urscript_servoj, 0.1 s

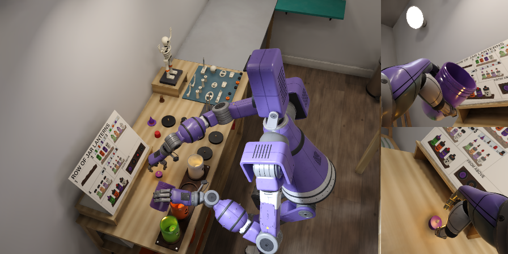R joints 88 -3 -76 52 41 -51 30, 616 130 67, 0 0 -100, 87 50 0, 34, tips 15 13 124, 16 80 126, 7 44 74, -10 40 66. L joints 3 34 3 130 133 39 -91, 483 338 215, 84 13 -53, -46 -36 -81, 76, tips 15 1 125, 21 -89 126, 4 -90 125, -13 -89 121. Torso joints 437. Base. Camera 54 939 1552, 26 -59 -77, -94 -34 -6
servoj([1.5297, -0.0503, -1.3232, 0.9128, 0.7183, -0.8950, 0.5281]) # right
rq_move(165) # right
set_thumb([0.015, 0.013, 0.124]) # right
set_index([0.016, 0.080, 0.126]) # right
set_middle([0.007, 0.044, 0.074]) # right
set_ring([-0.010, 0.040, 0.066]) # right
servoj([0.0517, 0.5955, 0.0498, 2.2631, 2.3270, 0.6801, -1.5933]) # left
rq_move(54) # left
set_thumb([0.015, 0.001, 0.125]) # left
set_index([0.021, -0.089, 0.126]) # left
set_middle([0.004, -0.090, 0.125]) # left
set_ring([-0.013, -0.089, 0.121]) # left
set_torso([0.437])
set_base([0.000, 0.000, 0.0000])

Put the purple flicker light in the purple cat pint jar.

servoj([1.5283, -0.0511, -1.3236, 0.9102, 0.7175, -0.8926, 0.5275]) # right
set_middle([0.007, 0.044, 0.073]) # right
set_ring([-0.010, 0.040, 0.065]) # right
servoj([0.0514, 0.5964, 0.0501, 2.2651, 2.3284, 0.6818, -1.5948]) # left
rq_move(94) # left
set_thumb([0.015, -0.017, 0.126]) # left
set_index([0.021, -0.080, 0.126]) # left
set_middle([0.004, -0.086, 0.125]) # left
set_ring([-0.012, -0.085, 0.121]) # left
